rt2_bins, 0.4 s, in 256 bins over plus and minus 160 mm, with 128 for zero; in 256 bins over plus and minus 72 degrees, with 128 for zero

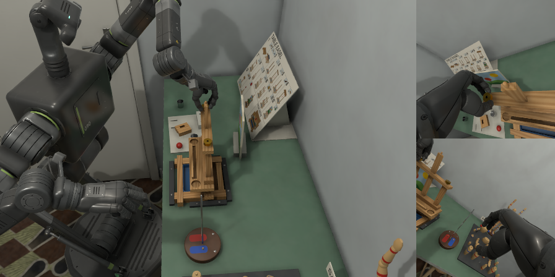R 371 -314 311, 38 18 -91, 82 38 42, 46, tips 15 16 124, 24 77 125, 6 77 125, -10 40 66, -21 39 59. L 422 128 295, 1 0 -100, -67 -74 -1, 17, tips 16 -30 124, 24 -62 125, 6 -63 125, -10 -41 58, -21 -40 52. Base. Camera 680 -717 1021, -20 68 -71, 96 28 0

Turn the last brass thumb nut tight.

0 128 128 128 128 128 128 134 128 128 128 128 128 128 128 128 128 128 128 128 128 128 128 126 128 128 127 129 45 250 127 126 127 127 130 127 128 129 127 127 127 127 128 127 127 128 128 128
